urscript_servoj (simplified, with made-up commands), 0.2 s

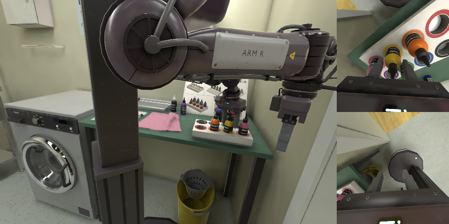R joints -37 -7 6 132 -17 -95 76, 264 -225 157, 0 0 -100, -93 -37 0, 49. L joints 2 14 -40 97 -22 -81 68, 396 41 83, 20 2 -98, -8 100 0, 49. Torso joints 927. Base. Camera -159 -389 343, 45 83 -32, 89 -46 4
right: servoj([-0.6510, -0.1142, 0.1056, 2.3088, -0.2999, -1.6496, 1.3327])
right: rq_move(141)
left: servoj([0.0356, 0.2429, -0.6964, 1.7009, -0.3766, -1.4154, 1.1797])
left: rq_move(142)
set_torso([0.927])
set_base([0.000, 0.000, 0.0000])

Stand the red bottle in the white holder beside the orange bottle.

right: servoj([-0.6513, -0.1155, 0.1069, 2.3090, -0.3000, -1.6490, 1.3309])
left: servoj([-0.0257, 0.0863, -0.5097, 1.7458, -0.4700, -1.5845, 1.0678])
